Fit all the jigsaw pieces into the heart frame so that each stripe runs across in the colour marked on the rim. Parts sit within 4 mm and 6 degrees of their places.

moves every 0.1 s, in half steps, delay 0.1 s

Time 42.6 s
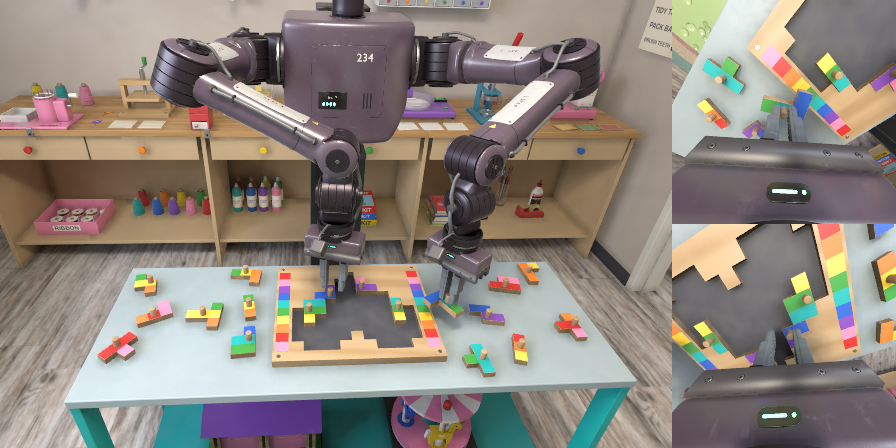C531 R499645429500600500403500525024e435542445 L556642421500600500435500576010e606540465

R401498433500496500500 L406498537500546500500
R401500433500496500500 L415500534500542500500
R404502435500494500500 L429502526501534503500e447494476
R416508445 L455510519501522503500e463500484
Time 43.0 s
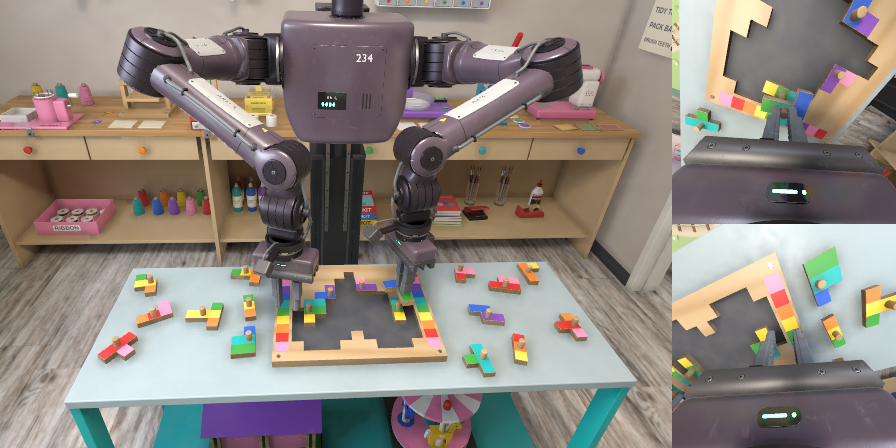C531 R477645414500600500402500521024e422539449 L535642429501600500465500594010e594540458

R438512459499496502500 L482516510500510500500
R466514479 L497516505500504500500
R488508493 L501510503
R497502501
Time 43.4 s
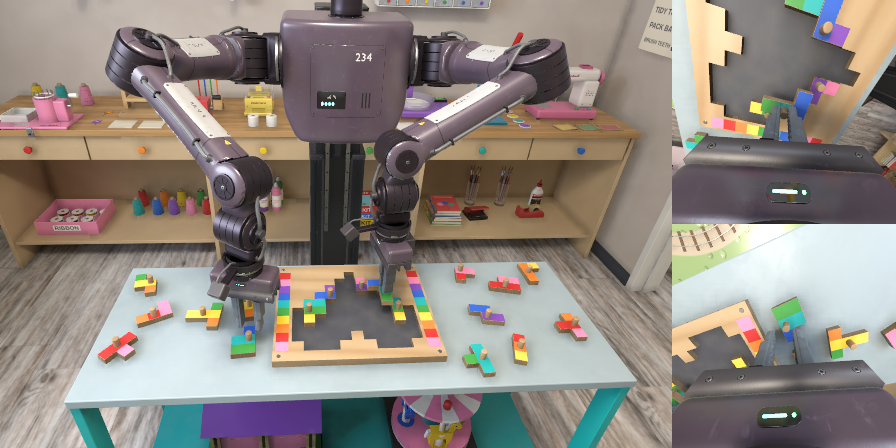C531 R463648405500600500402500518024e418540451 L529645431501600501476499597010e589540456

L502500501
hold
hold
hold
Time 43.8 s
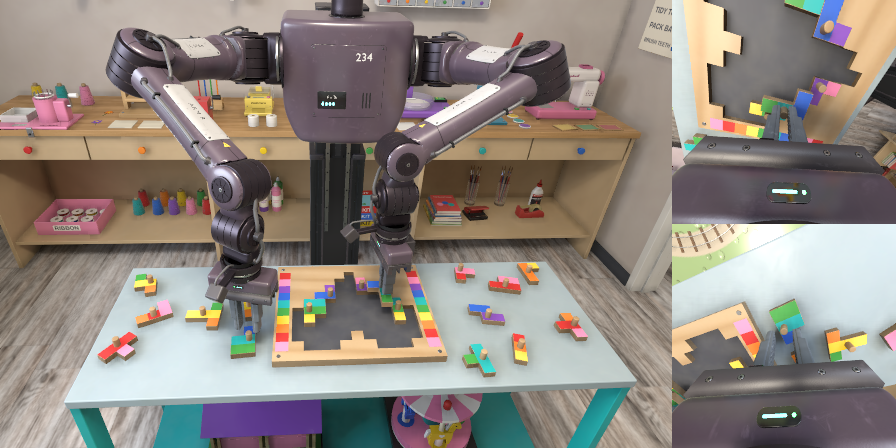C531 R462648404500600500402500518024e418540451 L529646431500600501476499597010e589540456

hold
L503500502
L505500503
L503500502
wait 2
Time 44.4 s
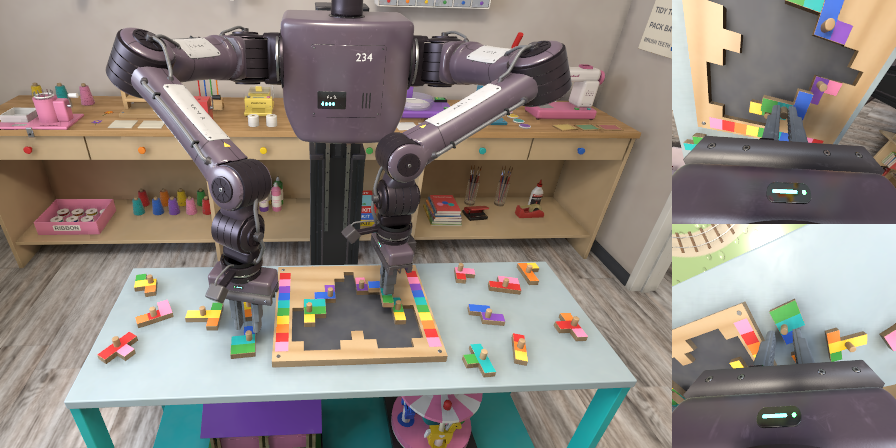C531 R462648404500600500402500518024e418540451 L529646431500600501476500597010e589541456

R501508503 L501508503
R499518502 L501516503
R499522502 L501516503
R501524503500500500476 L501514503
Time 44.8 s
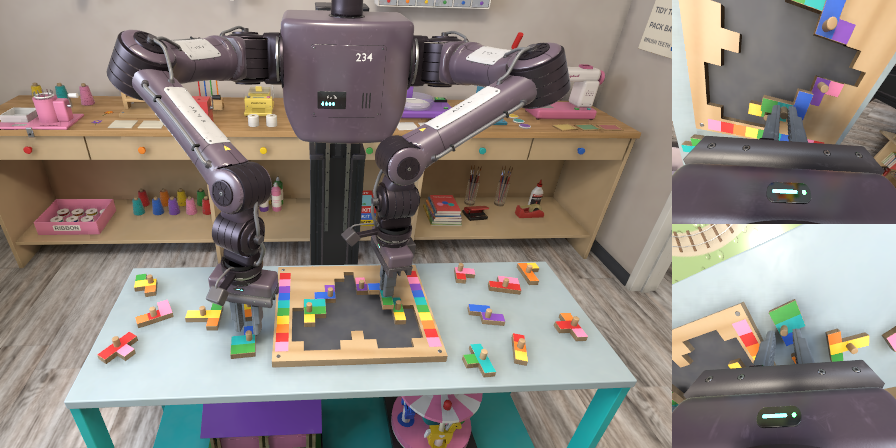C531 R462650404500600500402500518024e418541450 L529648431501600501476500597010e589542456

R501520503 L501512503
R501510503 L501510503
R501504503 L502510504
L504510505
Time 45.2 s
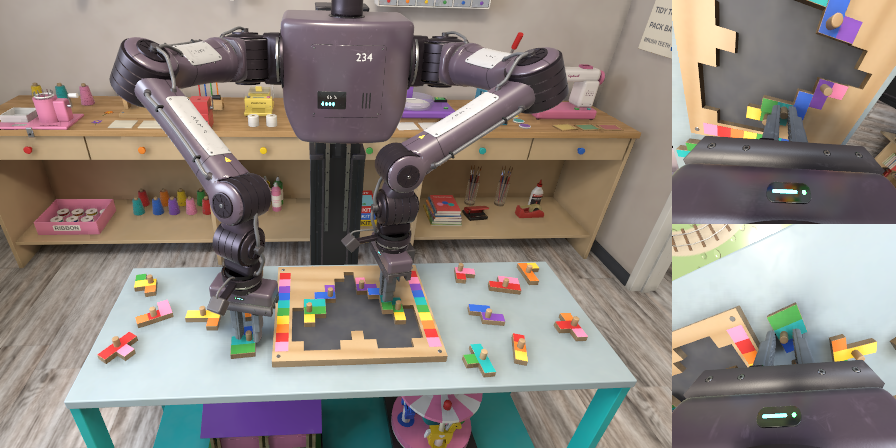C531 R462655404500600500402500518024e419544450 L529651431500600501476499597010e588543455

L502508504
L501504503
hold
hold
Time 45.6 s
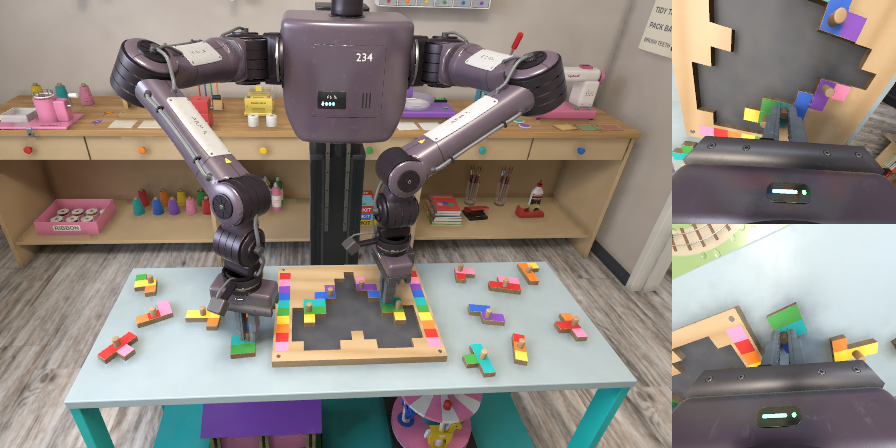C531 R462655404500600500402500518010e419544450 L530653432500600501476500597010e588545455

L501498503500500500510
R501496503 L501498503500500500506
R502484504
R507470504
R517452511500502500500
R530442519 L502498501
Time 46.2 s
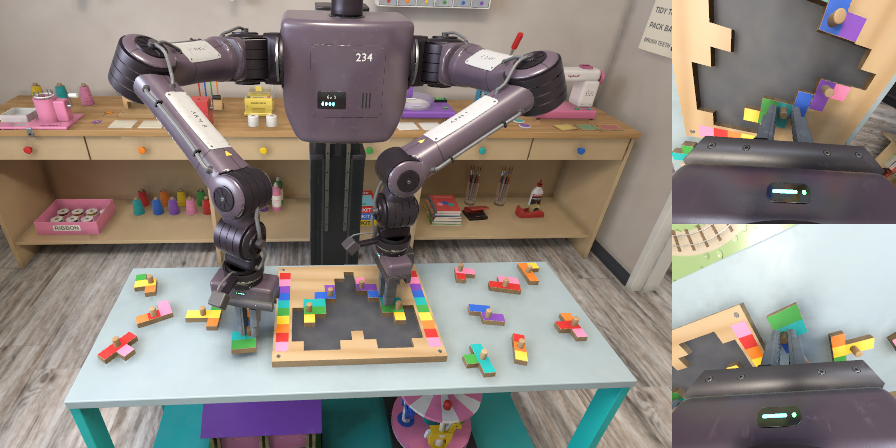C531 R463651405500600500402500518010e418542450 L530653432501600501476499597019e588545455

R544454528500502500500 L502492501
R557474533500504500500 L503482502500500500508
R560490536e532496487 L511472502
R560496536500504500500e535498486 L523464498
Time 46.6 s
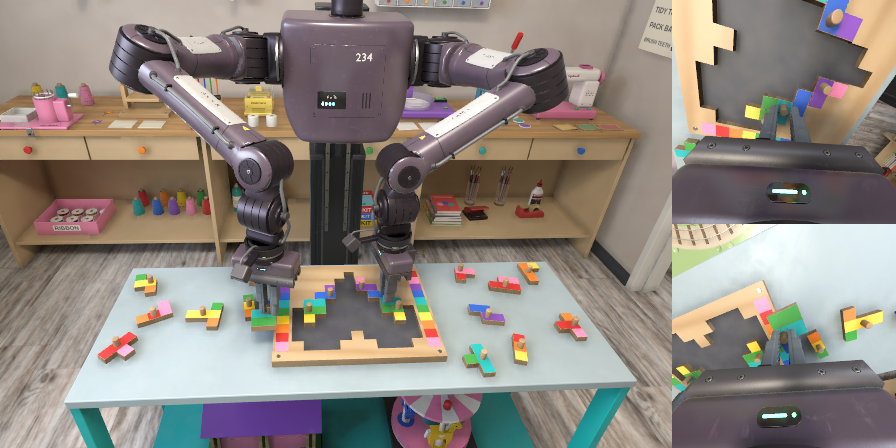C531 R474642411500600500402500521010e420538450 L530650432501600501476499597016e589544455

R559498535 L549470493
R559498535500504500500 L575484490500498500500
R559498537 L590494488
R560500536500504500500 L598498486
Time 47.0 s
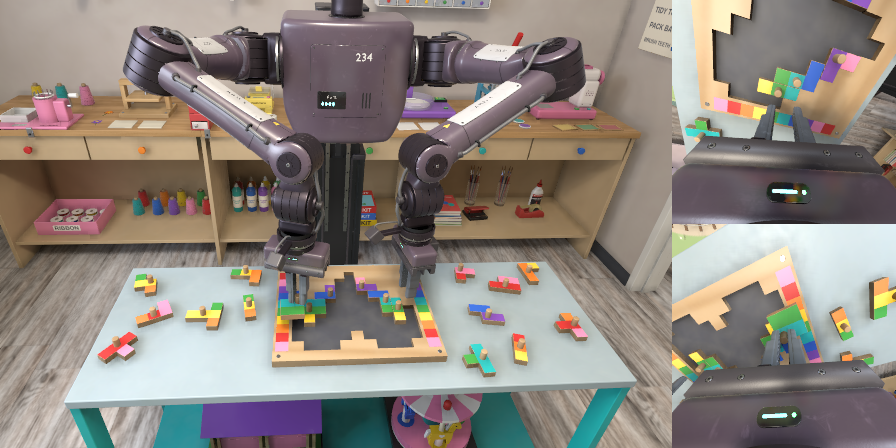C531 R486642418500600500403500523010e426538448 L542645430500600501475499597024e597540460

R559500535 L601498486
R558498536500502500500 L601500486500498500500
R556500535500504500500 L598500486
R551504532 L596502487e541512536
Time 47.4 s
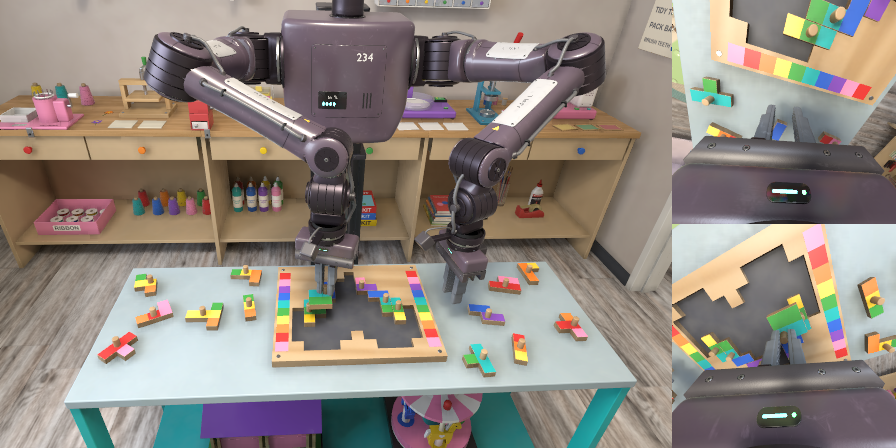C531 R500642425500600500403500526010e435540445 L565645426500600501474499597024e610539469

R537510523 L582506490e535514531
R524516515501502498500 L564512493
R509516508 L535512496
R499510502 L511508497
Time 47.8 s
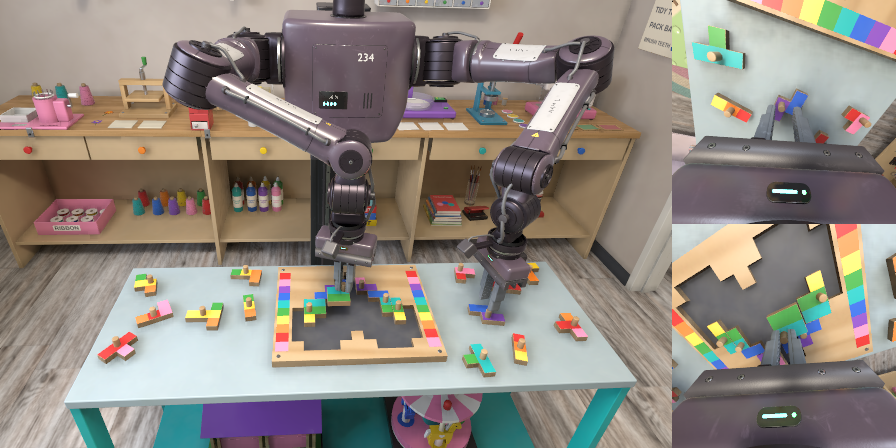C531 R508645430500600500404500527010e442543444 L582648424500600501474499597024e618541476

R496506502
hold
hold
hold
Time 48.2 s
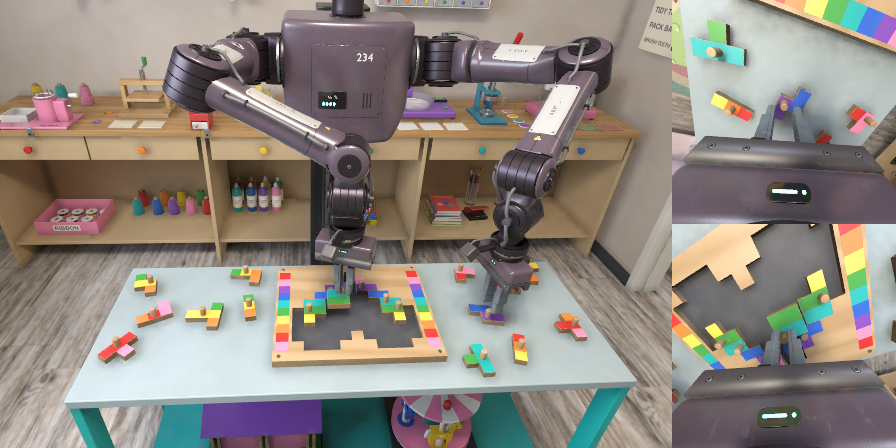C531 R507647430500600500404500528010e442544444 L582649423500600501474499597024e618542476

hold
R497498501
R494498501 L494496501
R494498501
L496498502
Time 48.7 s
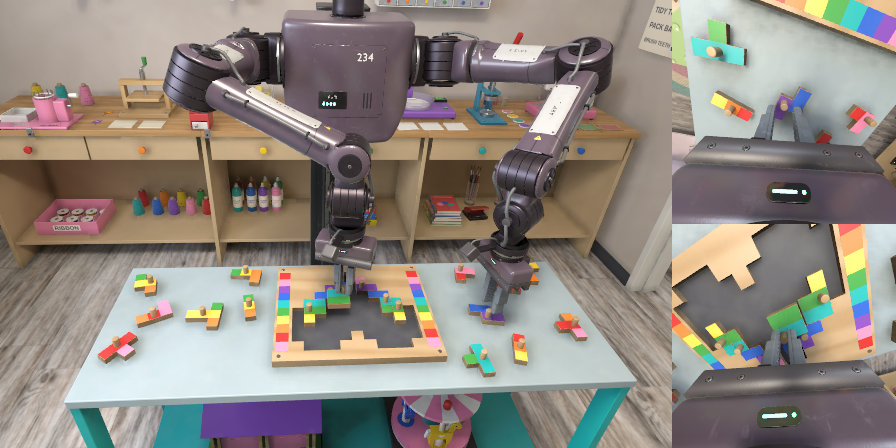C531 R507646430500600500404500527010e442544444 L582648423500600501474499597024e618542476

hold
hold
R499508502e510500499 L498506503
R498518503 L500516504
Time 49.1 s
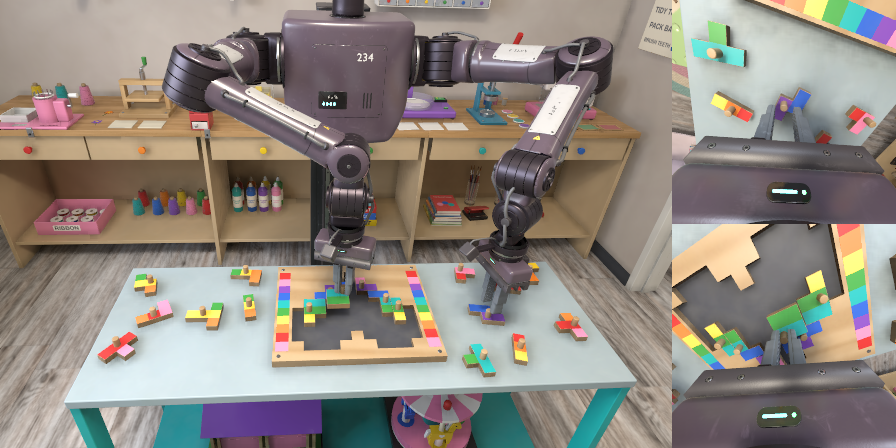C531 R507647430500600500404500527010e442544444 L582649423500600501474499597024e618542476

R498518503 L501522503
R499514502 L499522502500500500475e497522493
R499512502 L499518502
R498512503 L499512502
